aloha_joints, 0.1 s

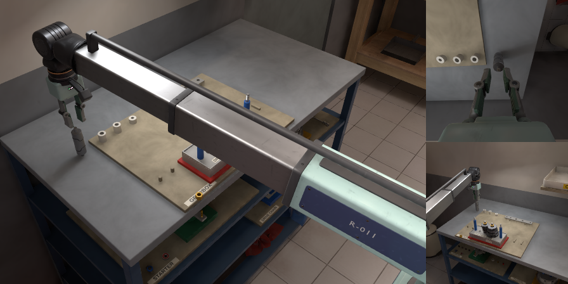R joints -9 96 245 245 0 -96 8, 984 144 135, 0 0 -100, -2 100 0, 25. Torso joints 614. Base. Camera 125 540 826, 50 -55 -66, -73 -68 1
[-0.153, 1.675, 0.245, 0.245, 0.001, -1.676, 0.135, 0.26, 0.614, 0.000, 0.000, 0.000]

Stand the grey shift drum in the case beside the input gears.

[-0.155, 1.673, 0.247, 0.247, 0.002, -1.671, 0.136, 0.26, 0.614, 0.000, 0.000, 0.000]
